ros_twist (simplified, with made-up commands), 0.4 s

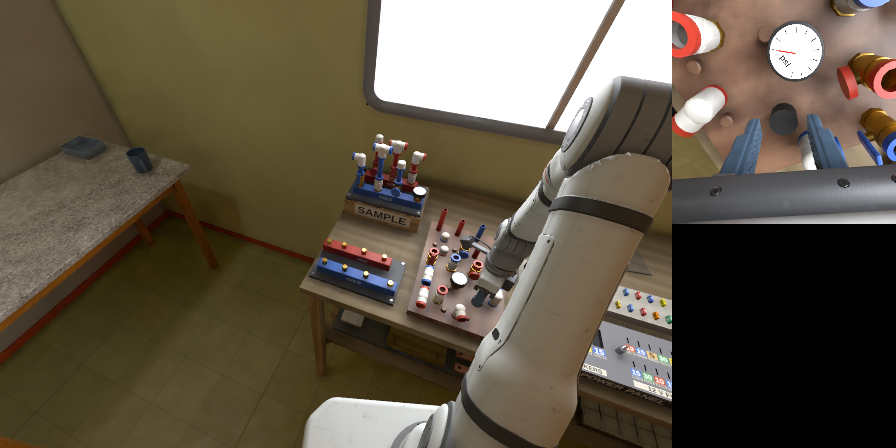R 457 -188 38, -1 0 -100, 82 -57 -1, 42. Base. Camera 4 156 743, 69 5 -72, 8 -100 0

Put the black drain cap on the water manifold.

twist: {linear: {x: 0.000, y: 0.000, z: -0.038}, angular: {x: 0.00, y: 0.00, z: 0.00}}
gripper: {position: 0.042}
cmd_vel: {linear: {x: 0.000, y: 0.000}, angular: {z: 0.000}}
